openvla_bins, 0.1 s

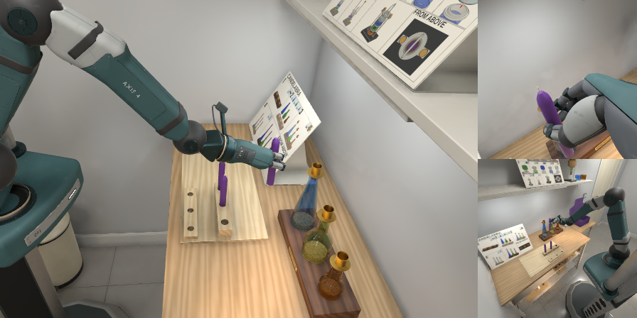R 88 -9 876, 49 3 87, 79 41 -45, 14, tips 15 34 123, 21 62 124, 4 64 124. Base. Camera 793, 7 -80 -59

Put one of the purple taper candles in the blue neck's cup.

143 119 122 127 130 128 0 128 128 128 128 128 128 128 128 128 128 128 128
